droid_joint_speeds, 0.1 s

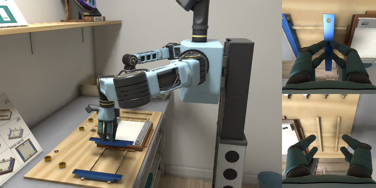R joints 72 68 -81 116 -99 86 -42, 423 -274 941, 0 0 -100, 0 -100 0, 64, tips 19 -40 131, 19 40 131, -19 40 131, -19 -40 131. L joints 85 62 -99 123 -99 80 -28, 390 214 929, 0 1 -100, 0 -100 -1, 6, tips 19 10 131, 19 -12 132, -19 -12 132, -19 10 131. Torso joints 735. Base. Camera 56 1143 1403, 20 -94 -29, -98 -21 0

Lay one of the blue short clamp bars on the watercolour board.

[0.00, 0.00, 0.00, 0.00, 0.00, 0.00, 0.00, 0.43, 0.000, 0.000, 0.000, 0.000, 0.000, 0.000, 0.000, 0.000, 0.000, 0.000, 0.000, 0.000, 0.00, -0.84, 0.03, -0.18, 0.02, 0.05, 0.65, 1.00, 0.000, 0.000, 0.000, 0.000, 0.000, 0.000, 0.000, 0.000, 0.000, 0.000, 0.000, 0.000, 0.000, 0.000, 0.000, 0.00]
